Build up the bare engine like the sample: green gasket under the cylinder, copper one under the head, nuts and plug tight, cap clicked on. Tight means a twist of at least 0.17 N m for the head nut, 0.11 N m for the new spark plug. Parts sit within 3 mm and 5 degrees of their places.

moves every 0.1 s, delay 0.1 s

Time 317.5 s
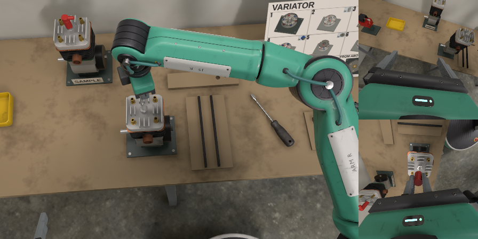C568 R471691345500600500529500404020e563640326 L407685265485564575598500519110e399721168

R499504498
R502507500
R502505500
R501503499
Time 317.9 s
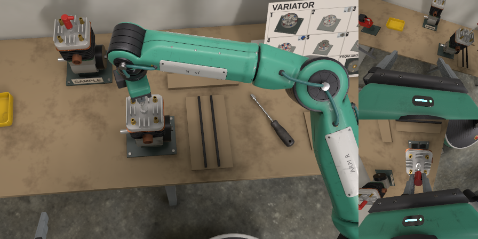C568 R469693344500600500529500404020e561641325 L407685266485564575598500519110e399721168

hold
R502500500
hold
hold
hold
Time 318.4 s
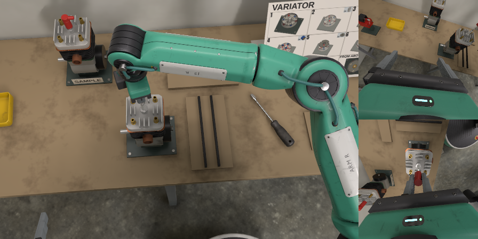C568 R469694344500600500529500404020e561641325 L407685266485564575598500519110e399721168

R502500499
R502502499500500499500
R503503500
R503504500500500499500
R503505500500500499500
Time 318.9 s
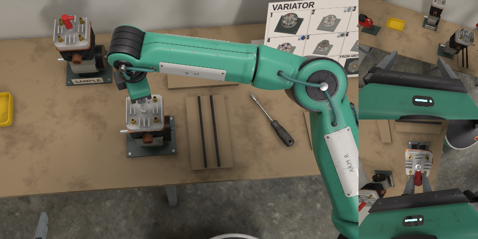C568 R469694344501600500529500404020e561641325 L407685266485564575598500519110e399721168

R502505499
R502505499
R502505499
R502505500
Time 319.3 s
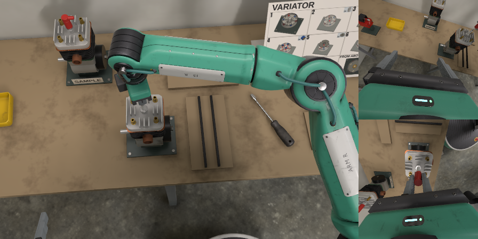C568 R470697344502600500529500404020e561642326 L407685266485564575598500519110e399721168

R502504500
R502504500
R501505499
R501505499
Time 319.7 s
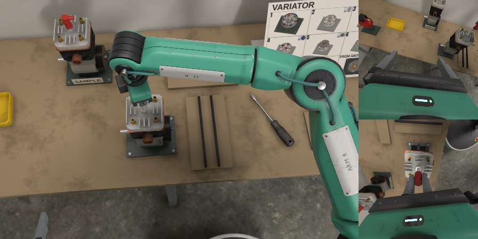C568 R470699344502600500529500404020e561643326 L407685266485564575598500519110e399721168

R501504499
R502504500
R502505500
R502505500
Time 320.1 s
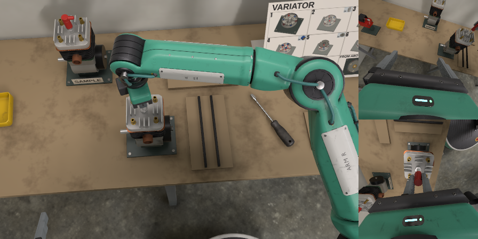C568 R470701344502600500529500404020e561644327 L407685266485564575598500519110e399721168

R502504500
R502505500
R502505500
R502505500
